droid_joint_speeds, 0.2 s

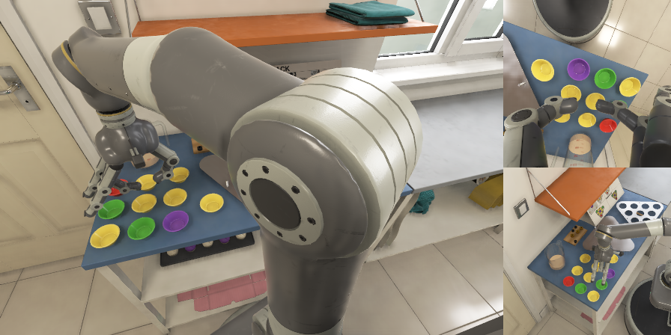R joints -2 -1 16 100 -29 98 -102, 466 132 920, 0 0 -100, 0 100 0, 28, tips 0 -27 158, 30 122 160, 0 24 160, -30 122 160. Torso joints 444. Base. Head -31 42. Camera 11 114 1319, 63 -38 -67, -52 -86 0

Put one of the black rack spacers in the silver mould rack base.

[0.16, 0.03, -0.18, 0.26, 0.15, -0.38, -0.18, 0.82, 0.000, 0.000, 0.000, 0.000, 0.000, 0.000, 0.000, 0.000, 0.000, 0.000, 0.000, 0.000, 0.000, 0.000, 0.000, 0.00, 0.00, 0.00]
